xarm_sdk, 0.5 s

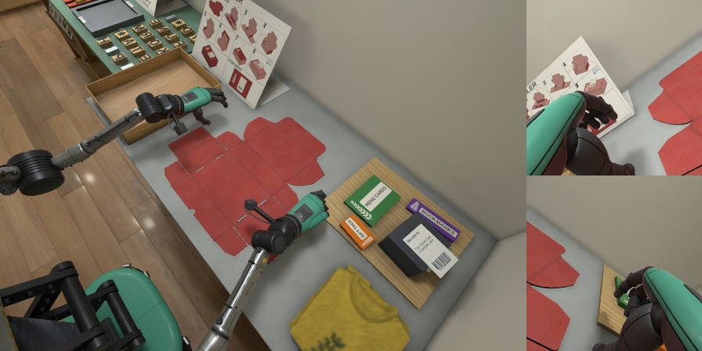R 764 -220 39, 53 1 -85, 85 0 53, 46, tips 15 5 124, 15 87 124, 6 43 73, -10 41 66, -21 40 59. L 736 214 82, 47 0 -88, -88 0 -47, 65, tips 15 -10 125, 21 -89 126, 4 -91 125, -12 -90 122, -27 -92 108. Base. Camera 422 -355 734, 37 37 -85, 76 -65 4
right.set_servo_cartesian([763.7, -220.1, 39.2, 148.1, -0.5, 90.3])
right.set_gripper_position(403)
right.move_thumb(14.9, 4.7, 124.4)
right.move_index(15.1, 87.2, 124.5)
right.move_middle(6.0, 43.4, 73.4)
right.move_ring(-9.7, 40.5, 66.1)
right.move_little(-21.2, 39.6, 59.0)
left.set_servo_cartesian([736.3, 213.8, 82.2, -151.9, 0.0, -90.0])
left.set_gripper_position(579)
left.move_thumb(15.2, -9.6, 125.0)
left.move_index(21.0, -88.9, 125.9)
left.move_middle(4.1, -91.3, 125.3)
left.move_ring(-12.4, -90.4, 121.6)
left.move_little(-27.4, -91.9, 108.1)
base.move(0.0, 0.0, 0.0)

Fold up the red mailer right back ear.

right.set_servo_cartesian([763.3, -220.1, 39.6, 148.0, -0.5, 90.3])
right.set_gripper_position(416)
right.move_thumb(14.5, 4.3, 123.6)
right.move_index(14.9, 88.9, 124.3)
right.move_middle(6.0, 43.4, 73.6)
right.move_ring(-9.7, 40.6, 66.4)
right.move_little(-21.2, 39.5, 60.0)
left.set_servo_cartesian([757.3, 221.5, 32.5, -148.4, 0.0, -90.0])
left.set_gripper_position(612)
left.move_thumb(15.2, -4.7, 124.7)
left.move_index(21.0, -88.8, 125.7)
left.move_middle(4.1, -88.3, 125.3)
left.move_ring(-12.5, -90.3, 121.6)
left.move_little(-27.1, -91.6, 108.2)
